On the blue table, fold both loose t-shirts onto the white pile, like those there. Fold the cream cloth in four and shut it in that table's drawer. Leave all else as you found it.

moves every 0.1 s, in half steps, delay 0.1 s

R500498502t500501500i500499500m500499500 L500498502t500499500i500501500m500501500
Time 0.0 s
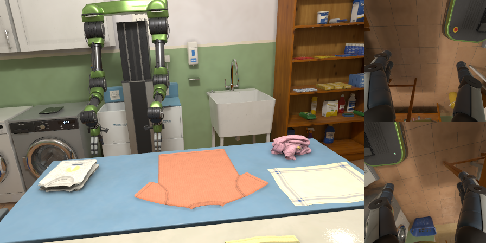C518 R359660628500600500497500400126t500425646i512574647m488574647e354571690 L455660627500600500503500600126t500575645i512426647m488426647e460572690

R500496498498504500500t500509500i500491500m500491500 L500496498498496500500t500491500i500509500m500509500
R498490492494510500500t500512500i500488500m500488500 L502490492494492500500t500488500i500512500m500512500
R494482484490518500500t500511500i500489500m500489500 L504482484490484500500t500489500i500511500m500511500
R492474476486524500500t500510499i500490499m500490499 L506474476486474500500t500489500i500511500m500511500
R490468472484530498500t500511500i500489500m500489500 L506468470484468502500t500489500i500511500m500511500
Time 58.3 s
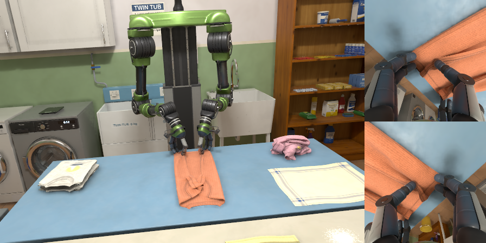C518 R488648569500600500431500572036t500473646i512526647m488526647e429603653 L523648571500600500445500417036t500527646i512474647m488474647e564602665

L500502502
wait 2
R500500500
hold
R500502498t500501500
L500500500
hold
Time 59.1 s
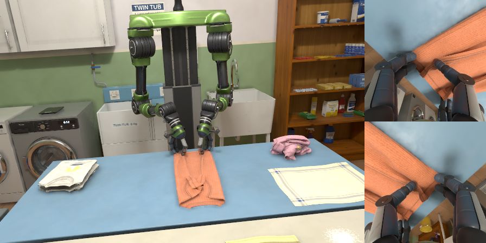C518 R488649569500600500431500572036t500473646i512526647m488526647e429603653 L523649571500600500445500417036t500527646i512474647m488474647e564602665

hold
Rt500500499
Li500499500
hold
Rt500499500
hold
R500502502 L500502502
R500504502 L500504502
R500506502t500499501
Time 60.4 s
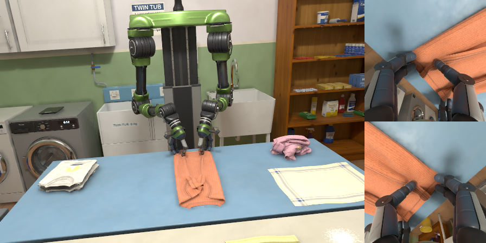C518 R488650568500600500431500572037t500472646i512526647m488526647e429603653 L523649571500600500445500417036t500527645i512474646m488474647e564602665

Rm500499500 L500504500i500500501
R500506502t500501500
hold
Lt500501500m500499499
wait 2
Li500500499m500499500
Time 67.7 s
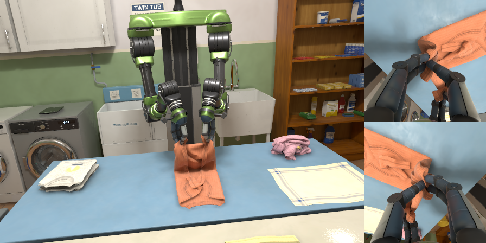C518 R492613520500600500444500583000t500493645i512507647m488511646e454602603 L524613522500600500456500410000t500510645i512499647m488497646e547602610

hold
hold
R501498492 L501498494500498500500
R500498482 L502500482
R501500466500502500500 L503500466500496500500
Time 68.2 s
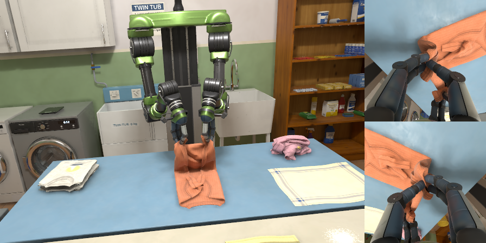C518 R492613519500600500444500583000t500493645i512507647m488511646e455601602 L524613522500600500457500410000t500510645i512499647m488497646e547602609

R502502454500504500500 L502504454500496500500
R501506446 L503504446498496500500
R501508442500504500500 L503508442498496500500
R501510442500504500500 L505508442498494500500
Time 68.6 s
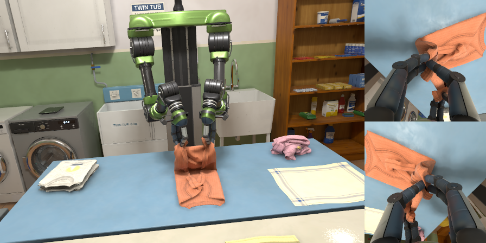C518 R492614511500600501445499584000t500493645i512507647m488511646e456599596 L524614513500600500459500409000t500510645i512499647m488497646e546599603

R501510442498506500500 L505512444
R501512444 L505512444500494500500
R501512444498506500500 L503514444
R501516444 L503516444500496500500
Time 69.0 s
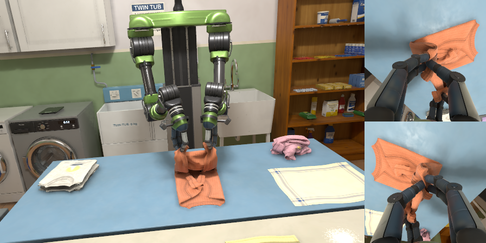C518 R492616502500600501447499585000t500493645i512507647m488511646e458596590 L525616505500600501461500408000t500510645i512499647m488497646e546596597

R501518444498504500500 L503518444498496500500
R503522446498504500500 L505524446498496500500
R502526450 L505526448498496500500
R502530452498504500500 L504530452498496500500
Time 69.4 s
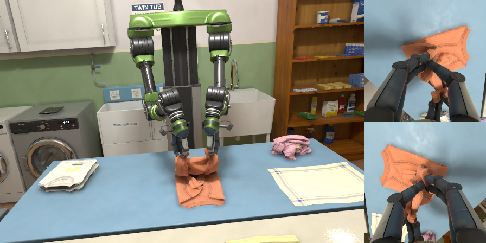C518 R493619493500600501449499586000t500493645i512507647m488511646e459593584 L525619495500600501463501407000t500510645i512499647m488497646e545593591

R502534454 L502532454
R500536454498504500500 L502536456498496500500
R500538456 L502538456
R500540458500504500500 L504540458500496500500
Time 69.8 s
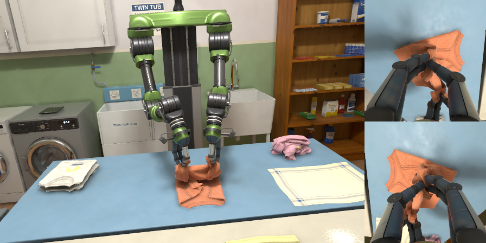C518 R493625484500600500451500587000t500493645i512507647m488511646e459590580 L526626487500600500465500406000t500510645i512499647m488497646e545590586

R501542462 L504542460
R501544464500504500500 L503544464498496500500
R501548468 L501546466498496500500
R499548470498504500500 L501550470
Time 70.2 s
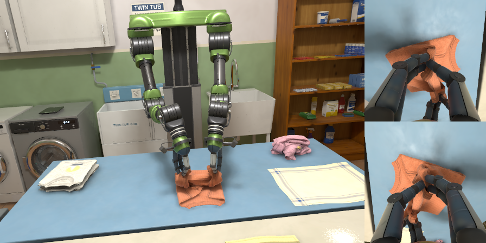C518 R493632478500600501453499588000t500493645i512507647m488511646e460586575 L526632481500600501467501406000t500510645i512499647m488497646e545587582

R498550474 L501548472
R500544478 L502546478498498500500
R500538482498502500500 L501538484
R501530488 L501530490498498500500
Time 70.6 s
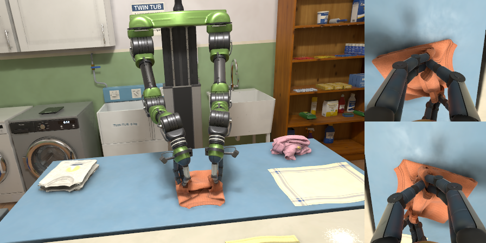C518 R493640474500600501454499589000t500493645i512507647m488510646e461584572 L527640476500600500468500405000t500510645i512499647m488497646e545584578

R501520492 L501522494500498500500
R500512496
hold
hold
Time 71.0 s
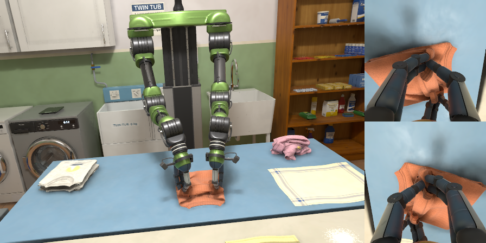C518 R493643472500600500454500589000t500493645i512507647m488510646e461583571 L527643475500600500469501405000t500510645i512499647m488497646e544583577

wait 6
Rt500523486i500481490m500483492 Lt500479488i500517490m500516491
Rt500505495i500497496m500498497 Lt500495496i500499497m500499497
Rt500484500i500516499m500514500 Lt500514500i500479500m500480500
Rt500476501i500521500m500520501 Lt500522501i500474500m500478500
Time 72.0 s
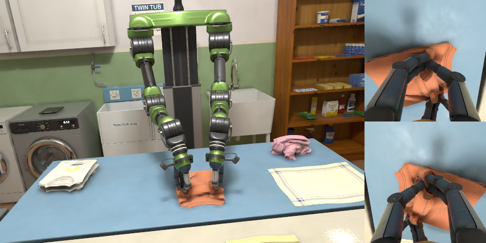C518 R493644472500600500454500589001t500492644i512509647m488511645e461583571 L527643475500600500469500405000t500510644i512497646m488496645e544583577

Rt500473501i500524500m500522501 Lt500524502i500475501m500472501
Rt500485500i500514500m500512501 Lt500514501i500483500m500484501
Rt500495500i500506500 Lt500505500i500492500
Rt500501500i500501500 Lm500498500
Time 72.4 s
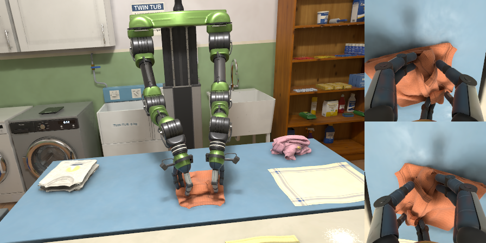C518 R493644472500600500454500589047t500467645i512531646m488531646e461583571 L527644475500600500469500405045t500532645i512471646m488470646e544583577

Rm500499500 Lt500499500
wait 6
R500498496498500500500 L498496496496500500500
R503498490494502499500 L499496490492500499500
R506496480488502499500 L498496478488500499500
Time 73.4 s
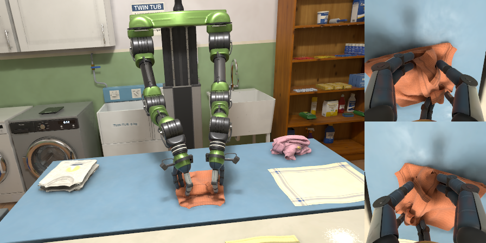C518 R493644471500600500454500589046t500468645i512531646m488531647e461582571 L527643474500600500469500405045t500532645i512470646m488469646e544583577

R508496473484502499500 L499498470484500499500
R509496465480500498500 L497498464480500498500
R507496463480500498500 L497498462480500498500
R504496460480500498500 L497496462480500500500
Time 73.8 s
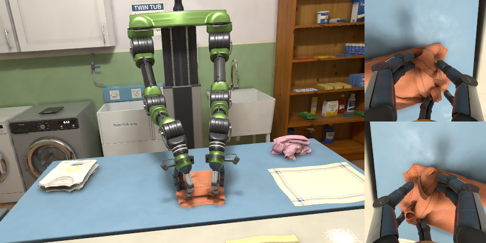C518 R495643466501600491455508589046t500468645i512531646m488531647e462582570 L526643469501600491469492405045t500531645i512470646m488469646e544582576

R502496460482500498500 L500496460480500500500
R500496460482500498500 L502496460482500498500
R499498462484500499500 L504498460484500499500
R499498462484500499500 L506498460484500499500
